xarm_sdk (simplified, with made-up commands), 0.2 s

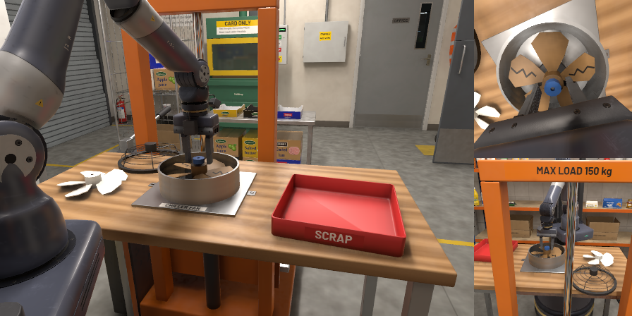R 389 -317 91, 0 -1 -100, -48 -88 1, 52. Base. Camera -437 -262 373, 93 -18 -33, -20 -98 -2
arm.set_servo_cartesian([389.1, -317.2, 91.3, 179.6, -0.4, -28.7])
arm.set_gripper_position(399)
base.move(0.0, 0.0, 0.0)

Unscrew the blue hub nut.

arm.set_servo_cartesian([388.7, -317.1, 91.3, 179.6, -0.4, -28.7])
arm.set_gripper_position(90)
base.move(0.0, -0.1, 0.0)
